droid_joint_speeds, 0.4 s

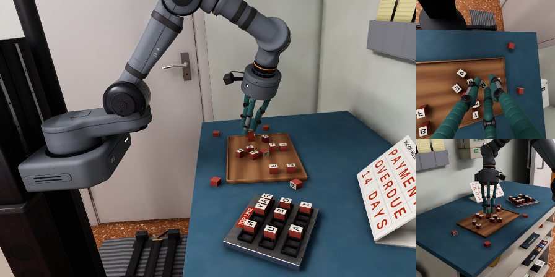R joints -12 9 30 97 0 79 -67, 532 150 82, -21 34 -92, -55 74 40, 26. Torso joints 697. Base. Camera 457 -711 424, -6 92 -39, 100 2 -9

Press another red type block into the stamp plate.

[0.31, -0.19, -0.17, 0.07, -0.52, 0.09, -1.07, 1.00, 0.000, 0.000, 0.000, 0.000]
